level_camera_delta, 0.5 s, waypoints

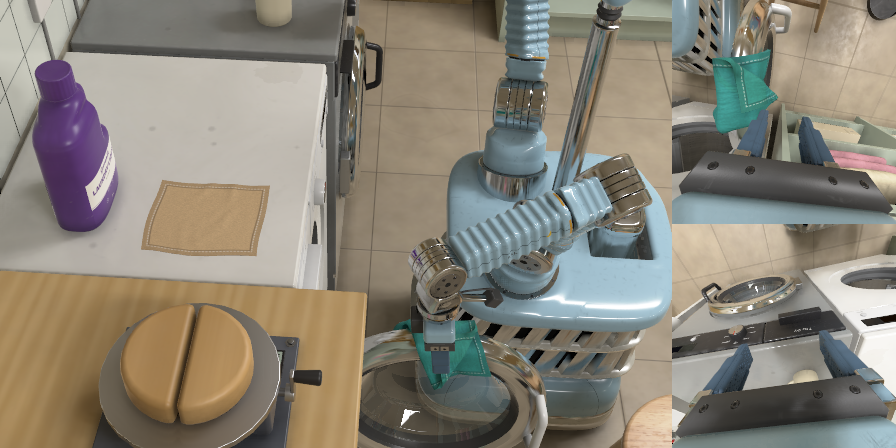R 97 1068 1715, -26 97 2, -8 0 -100, 94. L 179 1287 900, 11 99 -1, -8 0 -100, 44. Camera 2011, 0 73 68, 100 0 0

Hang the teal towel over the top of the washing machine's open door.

R500500500500500500500 L503423498500501500531
